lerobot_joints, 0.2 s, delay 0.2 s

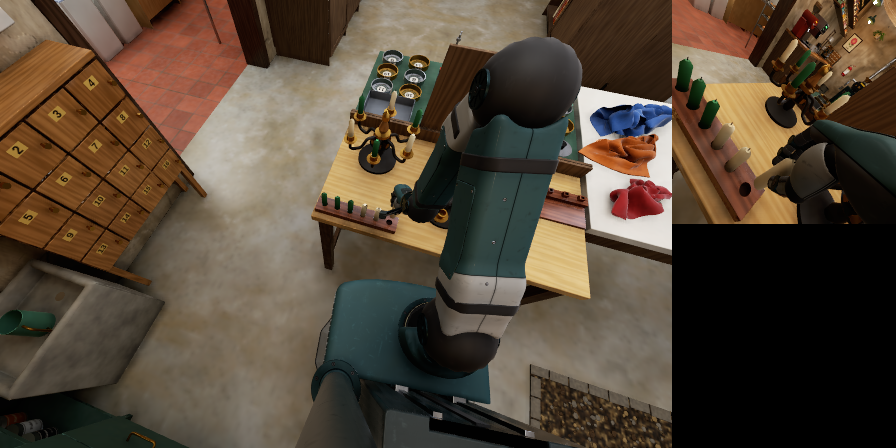R joints -7 36 141 -35 0, 451 62 129, 0 0 -100, 99 12 0, 11, tips 15 34 124, 24 61 126, 6 60 125. Torso joints 736. Base. Camera 1 184 886, 43 7 -90, 17 -98 0
{"j1.pos": -6.8, "j2.pos": 36.3, "j3.pos": 141.4, "j4.pos": -34.6, "j5.pos": -0.1, "grip.pos": 12, "thumb_x.pos": 15.3, "thumb_y.pos": 33.8, "thumb_z.pos": 124.0, "index_x.pos": 23.9, "index_y.pos": 60.9, "index_z.pos": 125.6, "middle_x.pos": 5.7, "middle_y.pos": 59.6, "middle_z.pos": 124.8, "t1.pos": 735.5, "forward.pos": 0.0, "left.pos": 0.0, "turn_left.pos": 0.0}

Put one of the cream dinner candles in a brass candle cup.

{"j1.pos": -1.6, "j2.pos": 19.4, "j3.pos": 139.9, "j4.pos": -15.4, "j5.pos": -0.1, "grip.pos": 0, "thumb_x.pos": 17.3, "thumb_y.pos": 51.4, "thumb_z.pos": 117.5, "index_x.pos": 22.1, "index_y.pos": 51.2, "index_z.pos": 122.5, "middle_x.pos": 5.5, "middle_y.pos": 51.2, "middle_z.pos": 121.2, "t1.pos": 735.4, "forward.pos": 0.0, "left.pos": 0.0, "turn_left.pos": 0.0}
